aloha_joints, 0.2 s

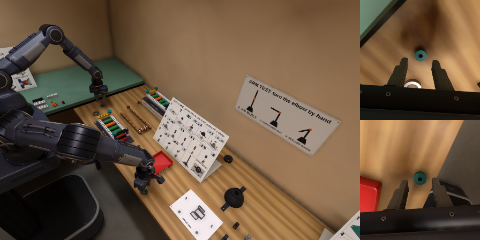R joints 60 54 25 88 -60 40 -115, 400 -493 46, 0 0 -100, -91 -41 0, 41. L joints 6 63 -11 81 -17 34 48, 536 275 60, 0 -1 -100, 71 -70 0, 41. Torso joints 576. Base. Camera 134 -922 930, 55 52 -65, 74 -66 10
[0.112, 1.094, -0.194, 1.408, -0.295, 0.601, 0.837, 0.37, 1.052, 0.950, 0.444, 1.544, -1.039, 0.696, -2.000, 0.37, 0.576, 0.000, 0.000, 0.000]

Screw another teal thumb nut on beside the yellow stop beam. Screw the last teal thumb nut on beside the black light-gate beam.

[0.116, 1.125, -0.201, 1.394, -0.295, 0.574, 0.846, 0.37, 1.052, 0.953, 0.444, 1.540, -1.038, 0.697, -2.003, 0.37, 0.576, 0.000, 0.000, 0.000]
